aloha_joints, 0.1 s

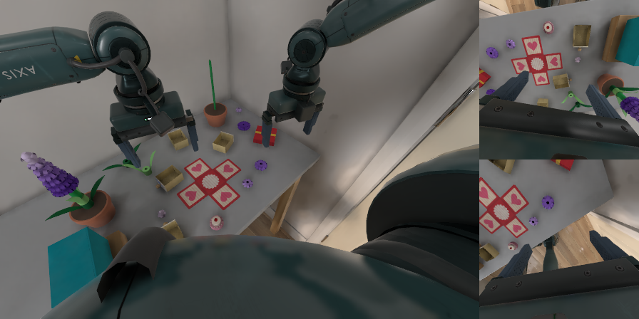R joints -31 142 16 119 123 -50 39, 391 -278 954, 0 0 -100, 0 -100 0, 110. L joints 99 17 -91 98 -81 90 -99, 416 7 984, 0 0 -100, 0 100 0, 110. Torso joints 368. Base. Camera 100 -29 1291, 60 -25 -77, -38 -92 0
[1.724, 0.297, -1.593, 1.709, -1.421, 1.573, -1.731, 1.00, -0.547, 2.480, 0.278, 2.072, 2.147, -0.881, 0.679, 1.00, 0.368, 0.000, 0.000, 0.000]

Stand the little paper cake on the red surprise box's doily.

[1.746, 0.296, -1.581, 1.703, -1.399, 1.589, -1.733, 1.00, -0.514, 2.476, 0.282, 2.071, 2.170, -0.911, 0.665, 1.00, 0.345, 0.000, 0.000, 0.000]
